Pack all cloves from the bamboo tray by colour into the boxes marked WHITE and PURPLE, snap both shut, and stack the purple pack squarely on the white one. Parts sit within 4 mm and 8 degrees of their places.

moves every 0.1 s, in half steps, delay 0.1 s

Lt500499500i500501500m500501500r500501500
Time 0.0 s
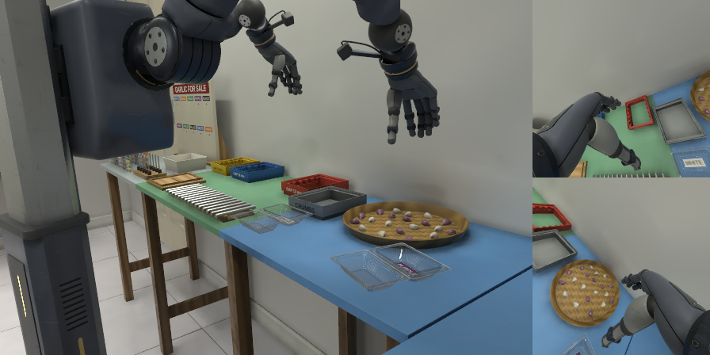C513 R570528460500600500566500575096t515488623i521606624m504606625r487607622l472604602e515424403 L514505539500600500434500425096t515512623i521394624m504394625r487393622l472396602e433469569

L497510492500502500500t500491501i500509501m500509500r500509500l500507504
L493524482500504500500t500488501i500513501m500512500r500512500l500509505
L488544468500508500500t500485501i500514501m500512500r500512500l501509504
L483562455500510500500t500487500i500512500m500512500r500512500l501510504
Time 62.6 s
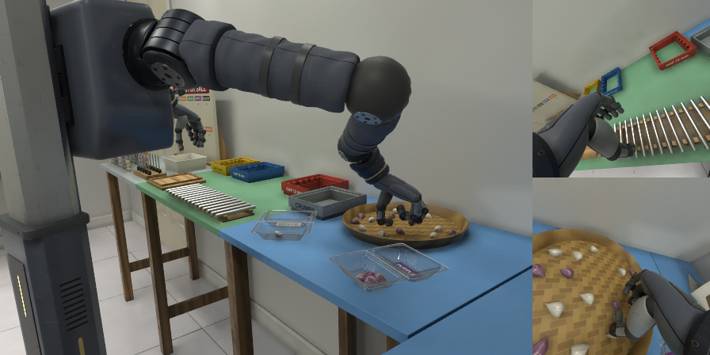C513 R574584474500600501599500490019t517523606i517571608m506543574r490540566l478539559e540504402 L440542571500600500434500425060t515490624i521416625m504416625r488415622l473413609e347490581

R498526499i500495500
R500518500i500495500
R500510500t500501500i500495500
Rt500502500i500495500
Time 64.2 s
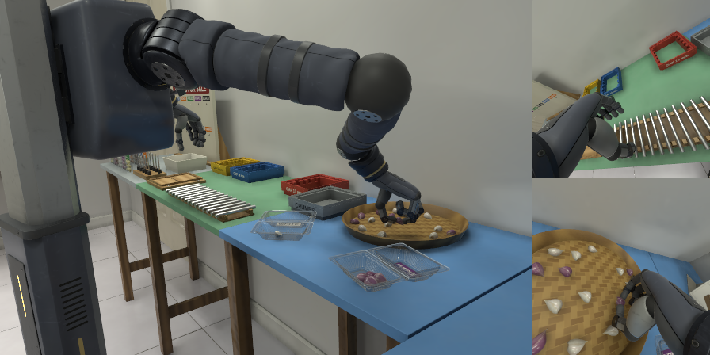C513 R572580472500600501600500492004t518533606i518560609m507543567r491540560l479539555e540503400 L440542571500600500434500425060t515490624i521416625m504416625r488415622l473413609e347490581

R447464427500476500500
R442480418500472500500
R439490414499470502500m500501498r499501498l500501498
R439496416499470502500
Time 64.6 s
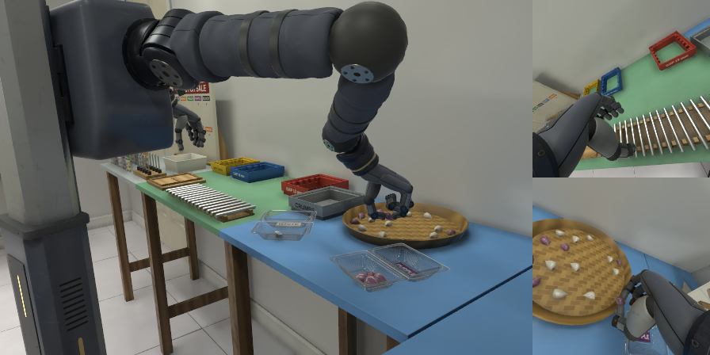C513 R561573456501600500599499511003t518533606i518560609m507544565r491540558l479540553e533489383 L440542571500600500434500425060t515490624i521416625m504416625r488415622l473413609e347490581

R440500417500470500500
R441504415500470500500t499501500r500502499e442424453
R440508417500472500500e444436462
R442514422500474500500e451450472
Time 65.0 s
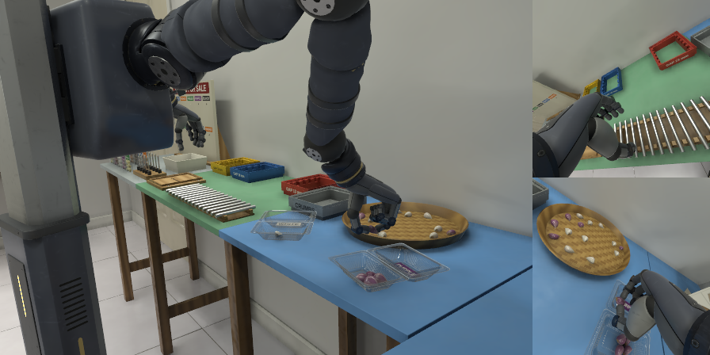C513 R547574437501600500594499534004t518533606i518560609m507544563r490542556l478541551e521472371 L440542571500600500434500425060t515490624i521416625m504416625r488415622l473413609e347490581

R454526436499478502500e467474481
R469536456501484503500
R485536478
R496532494500496500500
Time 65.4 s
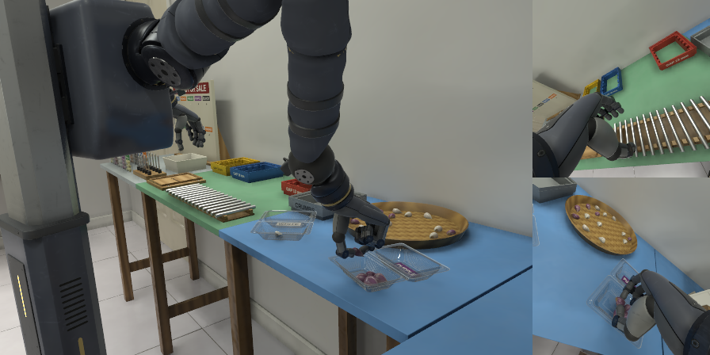C513 R538580425500600501588500547004t518533606i518560609m507544563r490543556l478541551e513466367 L440542571500600500434500425060t515490624i521416625m504416625r488415622l473413609e347490581

R501518498
hold
hold
hold
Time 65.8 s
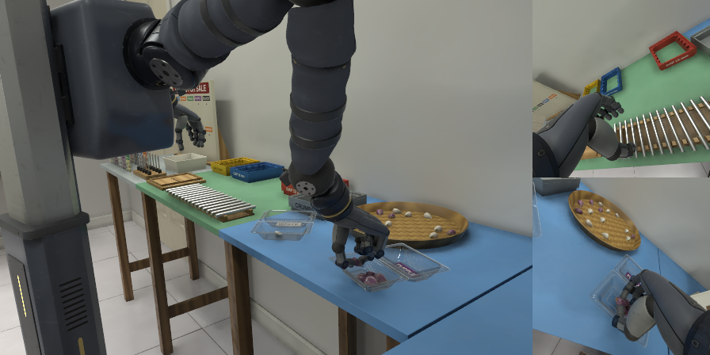C513 R538583424500600500588500548004t518533606i518560609m507544563r490543556l478541551e515469367 L440542571500600500434500425060t515490624i521416625m504416625r488415622l473413609e347490581

hold
Rt500501500i501497498
R500498500t501500500i500499500
R500496500t500498500i500502500
R499494502t500497500i500503500
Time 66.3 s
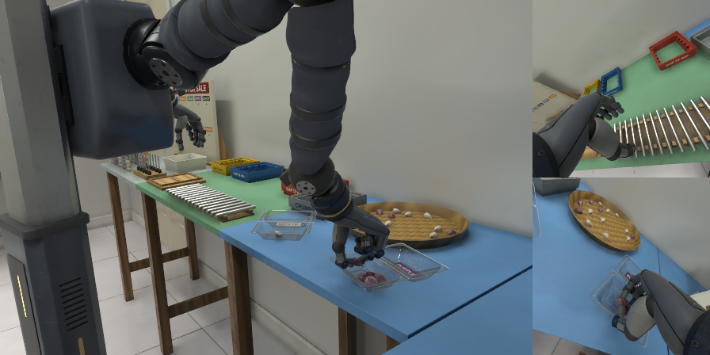C513 R538583424500600500588500548004t518533606i518560609m507544563r490543556l478541551e515469367 L440542571500600500434500425060t515490624i521416625m504416625r488415622l473413609e347490581

R500482504t499496500i499504500
R501468512500496500500t499492500i499508499m500499503r500499502l500499502
R509464539500486500500i499508499m500500506r500498504l500499504
R514466572500474500500m500500506r500499503l500499503
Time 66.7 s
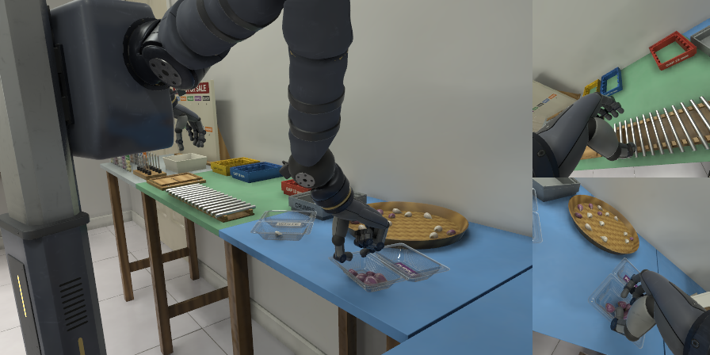C513 R538579426500600500587500549012t518527606i517565609m507544564r490542557l478541552e513466366 L440542571500600500434500425060t515490624i521416625m504416625r488415622l473413609e347490581

R517478590500468500500m500500506r500499506l501499505
R520488598500466500500m500499505
R522494599500464500500r500499505l501499504
R520498598500464500500r500500502l500500502
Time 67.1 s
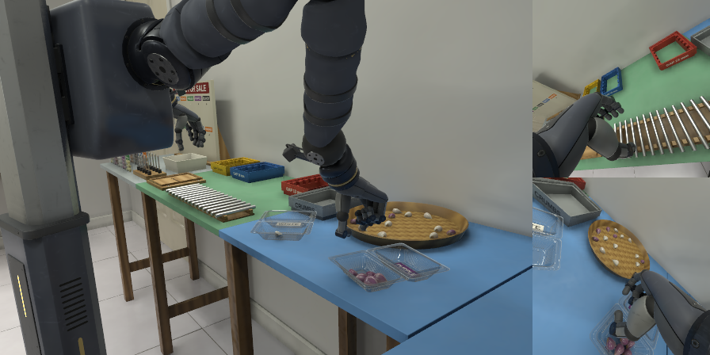C513 R542574444500600500574500567019t517523606i517571608m507543572r490540563l479539557e520468371 L440542571500600500434500425060t515490624i521416625m504416625r488415622l473413609e347490581

R520498598500464500500r500500501
R519498600500464500500
R521500601501464498500
R522504599501464498500
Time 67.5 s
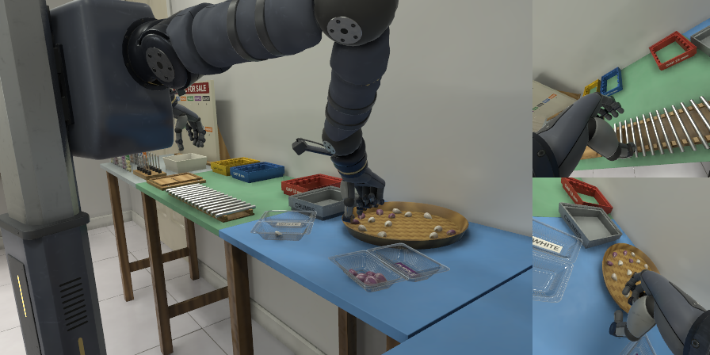C513 R546573466499600500553501584019t517523606i517571608m507543574r490540566l479539559e529480378 L440542571500600500434500425060t515490624i521416625m504416625r488415622l473413609e347490581

R521510597500464500500
R519516591500466500500
R515526576501472498500
R510532557501478498500
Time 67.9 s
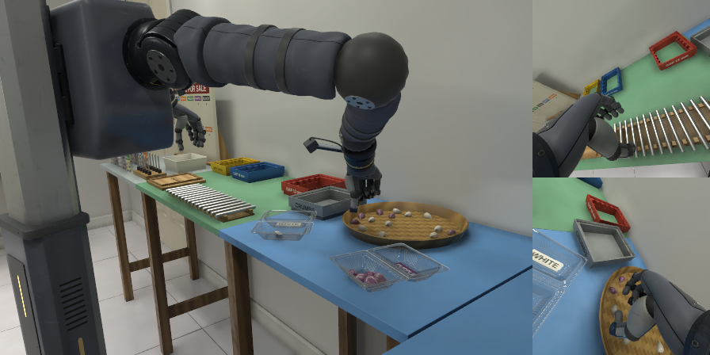C513 R551576487499600500529501596019t517523606i517571608m507543574r490540566l479539559e535500389 L440542571500600500434500425060t515490624i521416625m504416625r488415622l473413609e347490581

R504532530501488498500
R501528512500496500500
R501518503500498500500
hold
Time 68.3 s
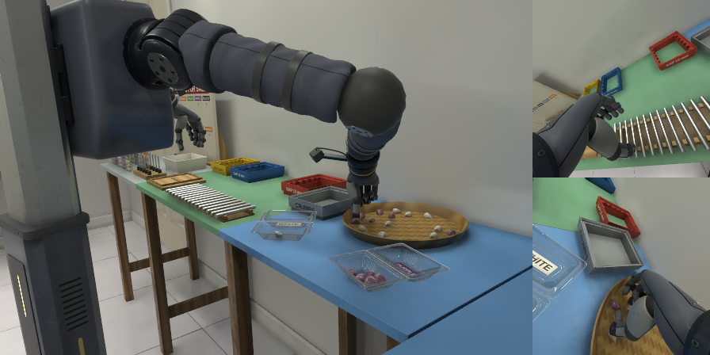C513 R552582495500600500519501598019t517523606i517571608m507543574r490540566l479539559e537508397 L440542571500600500434500425060t515490624i521416625m504416625r488415622l473413609e347490581

hold
R498500499
hold
hold
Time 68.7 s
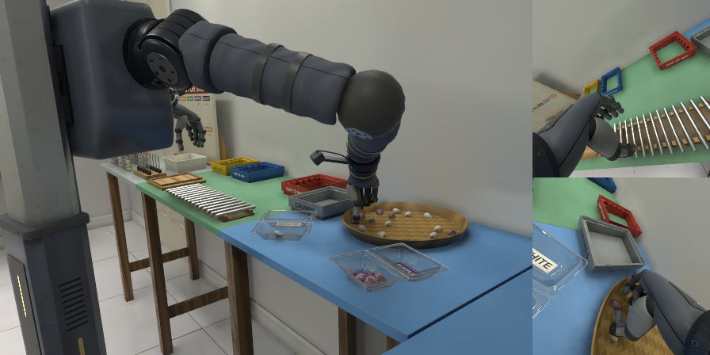C513 R552583495500600500519500598019t517523606i517571608m507543574r490540566l479539559e537509397 L440542571500600500434500425060t515490624i521416625m504416625r488415622l473413609e347490581

R500514500t500504500i501496500
R502528501t500505500i501495500
R500528500i500495500
R500518500i500495500
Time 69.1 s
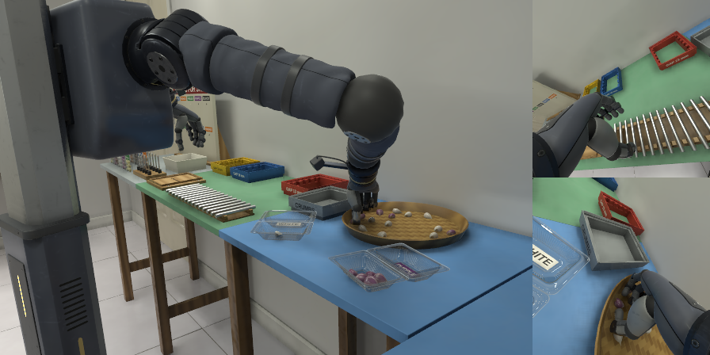C513 R553587495500600500519501598013t517527606i518567608m507543574r490540566l479539559e537510398 L440542571500600500434500425060t515490624i521416625m504416625r488415622l473413609e347490581

R500508500t500501500i500495500
Rt500502500i500495500
R499504497500500500500t500503500i500495500
Rt500504500i500495500
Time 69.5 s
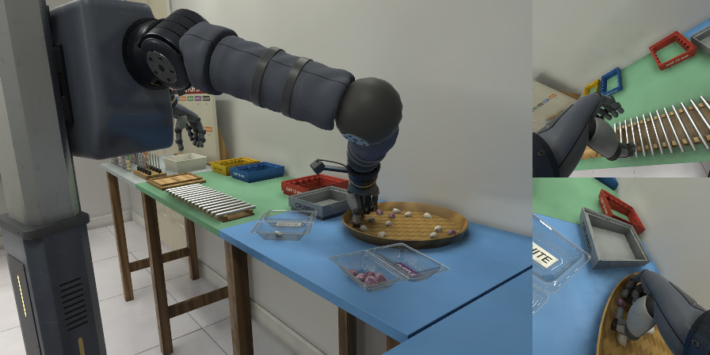C513 R553588496500600500519500598008t517529606i518561607m507543574r490540566l479539559e537511399 L440542571500600500434500425060t515490624i521416625m504416625r488415622l473413609e347490581

Rt500504500
Rt500500499i500499500
Rt501502499i501498499m500501499r500500499l500500499
R500502500t501503498i501497498m500500497r500500497l501500497
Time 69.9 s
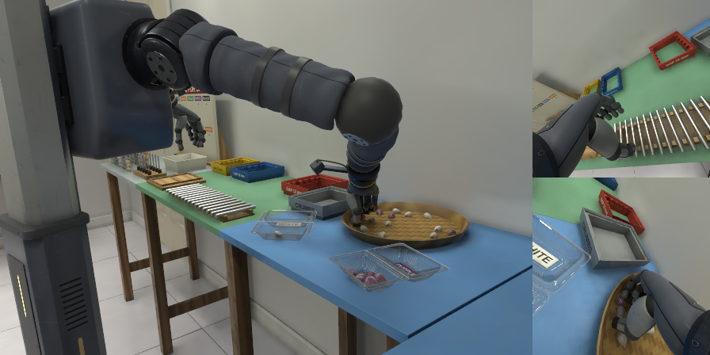C513 R552588496500600500519500598005t517531606i518559608m507543574r490540565l479539559e537511398 L440542571500600500434500425060t515490624i521416625m504416625r488415622l473413609e347490581

R500496500t501504499i501496499m500500497
R500484500t500503499m500500497r500500497l501501497
R500466496t499501500m500500497r500500497
R499452488500498500500i500497499m500500497l500500498
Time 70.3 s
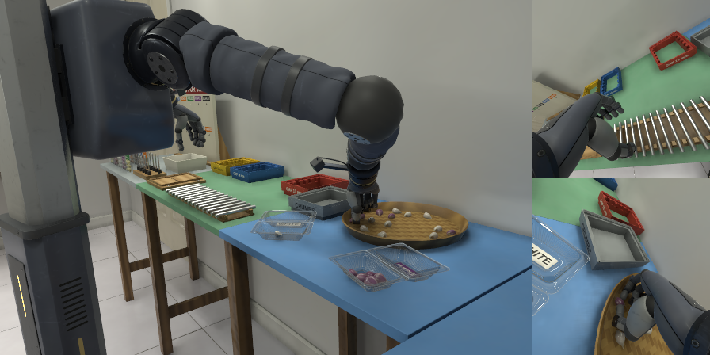C513 R552586495500600500519500598002t518533606i519558608m507543570r490540562l479540556e537511398 L440542571500600500434500425060t515490624i521416625m504416625r488415622l473413609e347490581

R496446465497492501500r500501498l500501498
R491450437493486501500t500501500l500500499
R489464415493482501500r500501500
R487480405493478501500
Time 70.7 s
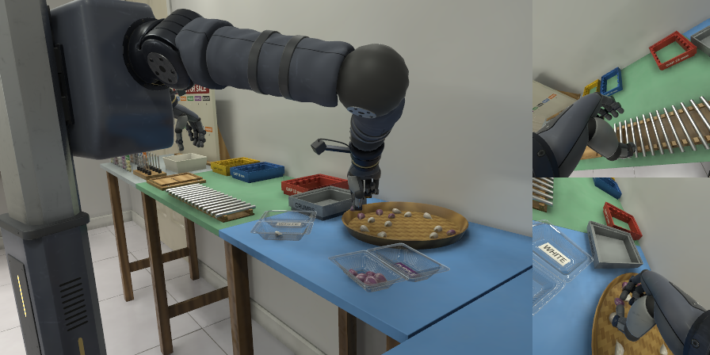C513 R551575485500600497511503599002t518533606i519558608m507543567r490541560l479540554e536501391 L440542571500600500434500425060t515490624i521416625m504416625r488415622l473413609e347490581

R485490400495478502500t500503499i501496498
R484496401496478500500i501495498m500501499r499500499
R487500400497478501500r499501499l500501499
R487500400499478502500m500501498r500501498
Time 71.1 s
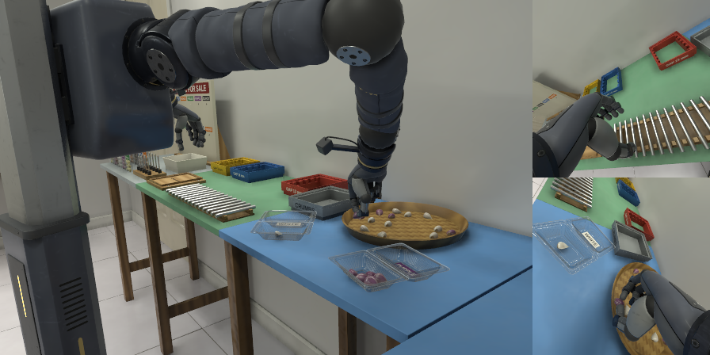C513 R548573463501600493495507600002t518534606i519557608m507544567r490541560l479540554e530484380 L440542571500600500434500425060t515490624i521416625m504416625r488415622l473413609e347490581

R487502400504478502500t500504498l500501499e465446469
R487506400506478501500t500505498i500495498e462464468
R488512403506478501500m500500499r500500499l500500499
R487520409505478502500i501495497
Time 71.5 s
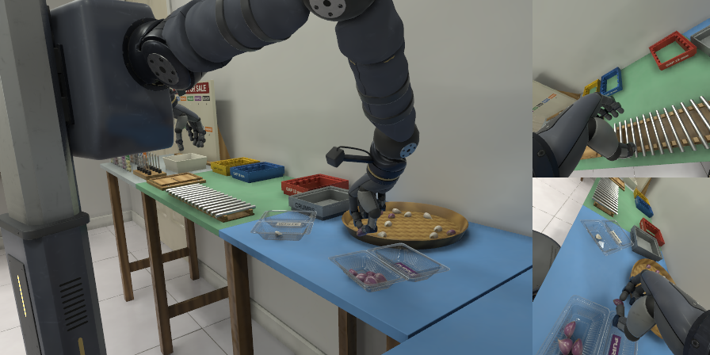C513 R545574441501600496479504598002t517534607i518556608m507545565r490542558l478541553e523472373 L440542571500600500434500425060t515490624i521416625m504416625r488415622l473413609e347490581

R490530432505484502500m500500499
R493540456504490502500r499501499
R496540479502494501500
R501532494
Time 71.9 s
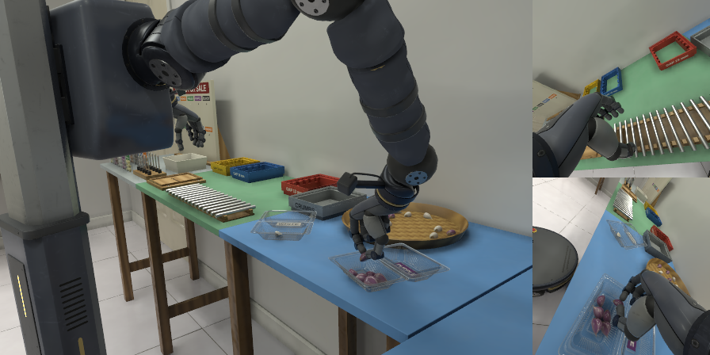C513 R543581428500600500469500595002t517534607i519556608m507545564r490543557l478541552e519472370 L440542571500600500434500425060t515490624i521416625m504416625r488415622l473413609e347490581

R500516500
R500504500
hold
hold
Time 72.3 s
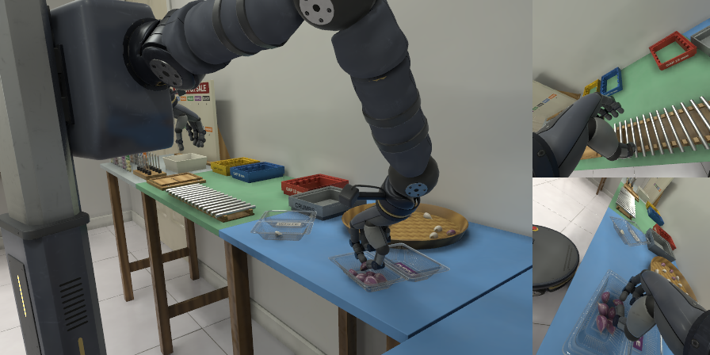C513 R543584428500600500469500595002t517534607i519556608m507545564r489543557l478541552e521474371 L440542571500600500434500425060t515490624i521416625m504416625r488415622l473413609e347490581

Rt501504498i501497498
R500498500t500501499i500499499
R500496500t500499500i500501500
R500494500t500497500i500502500
R499480502500498500500t500496500i500504500
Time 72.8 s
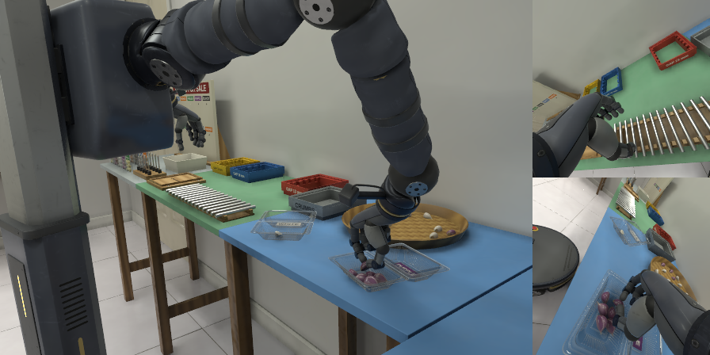C513 R543584428500600500469500595002t518534607i519556608m507545564r489543557l478541552e521474371 L440542571500600500434500425060t515490624i521416625m504416625r488415622l473413609e347490581

R503466508t499491500i498511500m500499504r500500502l501499502
R513460534502490496500t499492500i498512500m500500506r500498506l501499504
R525460561503482493500m500500506l500499503
R534470581505478489500m500500506r500500503
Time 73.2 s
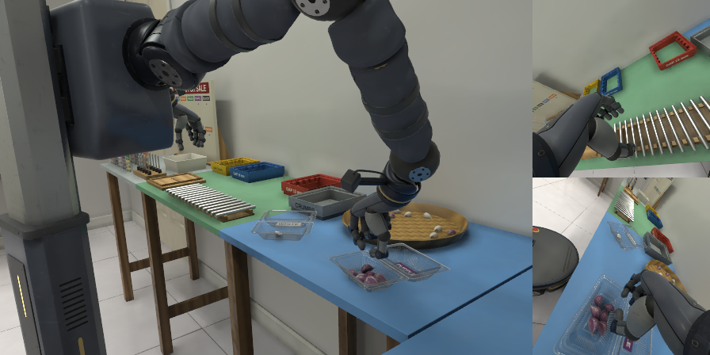C513 R545578431501600501465500594015t517525607i517567608m507544568r490542560l478540554e520472370 L440542571500600500434500425060t515490624i521416625m504416625r488415622l473413609e347490581

R539484589505476489500r500500502l500500502
R542494593507476490500r500500502
R542498593507476488500
R540498594507476488500r500500502l501500502
